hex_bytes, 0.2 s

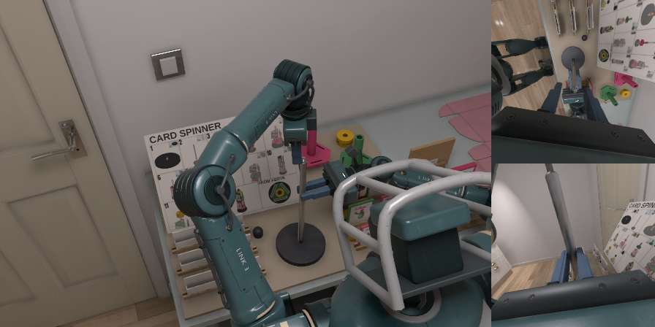R 86 958 799, -96 2 -28, -28 -1 96, 15. L 67 801 790, 5 100 2, 7 -3 100, 42. Base. Camera 1202, -4 73 69, 100 6 0

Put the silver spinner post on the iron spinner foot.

800800800800800800FFF76282584B82585E6959E3800800800
